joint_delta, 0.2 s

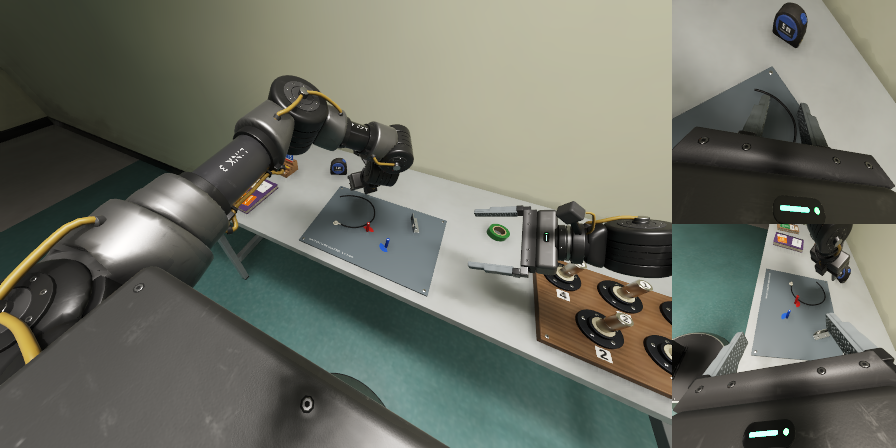R joints 64 44 -54 109 -58 14 -139, 520 -101 215, 7 87 -50, 91 15 38, 110. L joints 96 9 -121 71 -76 -26 22, 706 249 102, 51 46 -72, 71 -71 5, 40. Torso joints 707. Camera 120 36 600, 58 30 -76, 46 -89 0

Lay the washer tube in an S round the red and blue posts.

R500499500501500498501500 L476422464341513583450500
